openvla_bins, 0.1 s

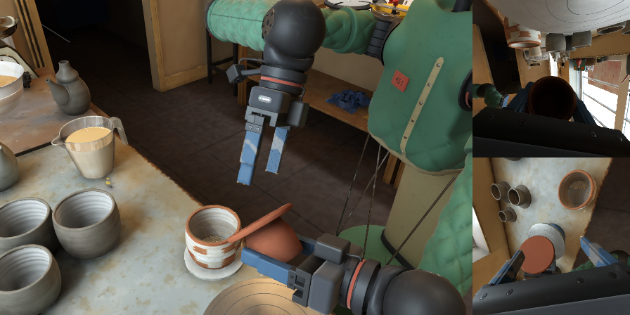R 38 18 593, -21 96 20, 40 -10 91, 110. L 41 125 551, -82 -23 53, -57 20 -80, 67. Base. Camera 629, 1 -81 -58

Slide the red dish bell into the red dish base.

130 130 120 121 115 131 255 128 128 128 128 128 128 132 128 128 128
